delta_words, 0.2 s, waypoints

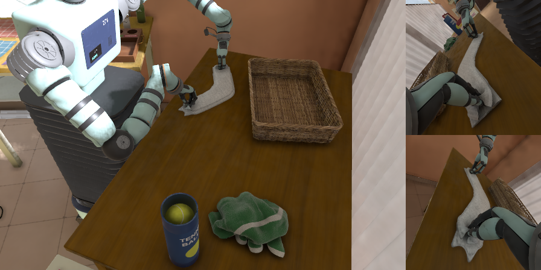R -63 712 892, 0 100 0, 81 0 58, 0, tips 12 43 103, 17 54 105, 3 52 105. L 84 712 1177, 0 100 0, -5 0 100, 0, tips 13 -34 106, 19 -44 106, 2 -41 105. Base. Camera 1514, 0 70 71, 100 0 0

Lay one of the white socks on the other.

R near 2 open 1t503520490i500487496m500494498 L near 1t503470486i497520491m502507496 B500500500
